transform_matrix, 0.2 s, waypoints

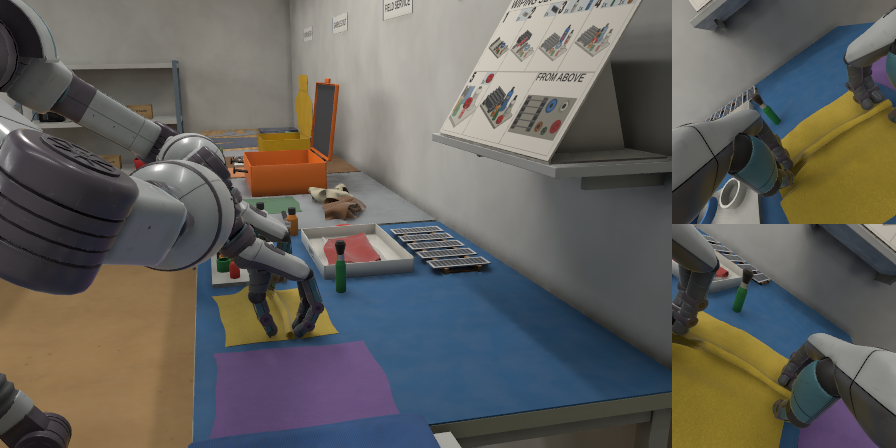R 583 -116 21, 1 0 -100, 100 4 1, 25, tips 21 35 153, 29 81 154, 6 81 155. L 565 82 35, -1 0 -100, -100 -4 1, 1, tips 22 -44 153, 30 -64 155, 6 -67 154. Base. Camera 512 -1118 455, 16 96 -25, 99 -17 -2
right matrix: -0.042 0.999 0.013 0.583 0.999 0.042 0.003 -0.116 0.002 0.013 -1.000 0.021; gripper: 0.025; thumb: 0.021 0.035 0.153; index: 0.029 0.081 0.154; middle: 0.006 0.081 0.155
left matrix: 0.037 -0.999 -0.010 0.565 -0.999 -0.037 -0.001 0.082 0.000 0.010 -1.000 0.035; gripper: 0.001; thumb: 0.022 -0.044 0.153; index: 0.030 -0.064 0.155; middle: 0.006 -0.067 0.154
base: 0.000 0.000 0.000

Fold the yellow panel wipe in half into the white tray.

right matrix: -0.042 0.999 0.013 0.583 0.999 0.042 0.003 -0.116 0.003 0.013 -1.000 0.020; gripper: 0.026; thumb: 0.021 0.035 0.154; index: 0.030 0.081 0.154
left matrix: 0.037 -0.999 0.002 0.560 -0.999 -0.037 -0.004 0.082 0.004 -0.002 -1.000 0.040; gripper: 0.019; thumb: 0.022 -0.037 0.153; index: 0.030 -0.077 0.155; middle: 0.006 -0.079 0.154
